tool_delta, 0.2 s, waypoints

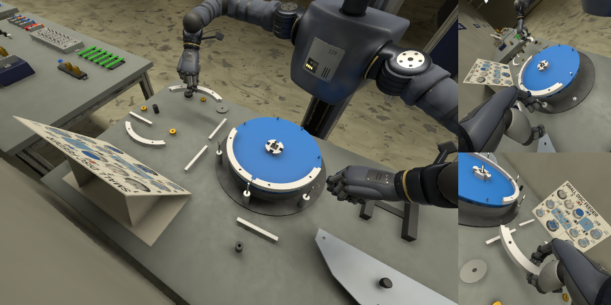R -130 511 714, -1 100 0, -17 0 -98, 14, tips 15 33 124, 23 62 125, 7 62 125, -10 42 56, -22 42 51. L 296 468 225, 0 100 0, 80 0 -60, 32, tips 15 -23 124, 24 -70 125, 6 -70 125, -10 -40 66, -22 -40 59. Base. Camera 641, 1 80 60, 100 -1 0

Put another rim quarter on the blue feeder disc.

R549518499500501490486t503522492i499487495m499488495r500499501l501499501 L500500500500500500501t500499500i500501500m500501499r500500500l500500500 B500500500
